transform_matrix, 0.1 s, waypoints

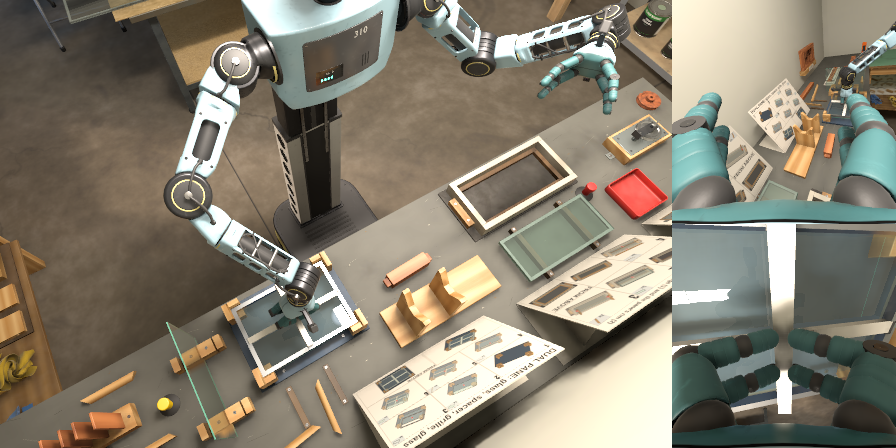R 462 -357 62, 0 -21 -98, -2 -98 21, 6, tips 19 -11 108, 19 11 107, -19 11 107, -19 -11 107. L 467 361 495, 47 -88 -7, -87 -44 -23, 112, tips 19 66 131, 19 -66 131, -19 -66 131, -19 66 131. Base. Camera 758 -395 1210, -37 21 -90, 51 86 0
right matrix: 1.000 -0.016 -0.001 0.462 -0.015 -0.977 -0.213 -0.357 0.003 0.213 -0.977 0.062; gripper: 0.006; thumb: 0.019 -0.011 0.108; index: 0.019 0.011 0.107; middle: -0.019 0.011 0.107; ring: -0.019 -0.011 0.107
left matrix: -0.172 -0.868 0.465 0.467 -0.168 -0.439 -0.882 0.361 0.971 -0.230 -0.070 0.495; gripper: 0.112; thumb: 0.019 0.066 0.131; index: 0.019 -0.066 0.131; middle: -0.019 -0.066 0.131; ring: -0.019 0.066 0.131
base: 0.000 0.000 0.000

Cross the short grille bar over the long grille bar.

right matrix: 1.000 -0.016 0.000 0.463 -0.015 -0.977 -0.212 -0.357 0.003 0.212 -0.977 0.062; gripper: 0.000; thumb: 0.019 -0.008 0.104; index: 0.019 0.004 0.103; middle: -0.019 0.004 0.103; ring: -0.019 -0.003 0.102
left matrix: -0.173 -0.868 0.465 0.468 -0.168 -0.439 -0.882 0.362 0.970 -0.231 -0.070 0.495
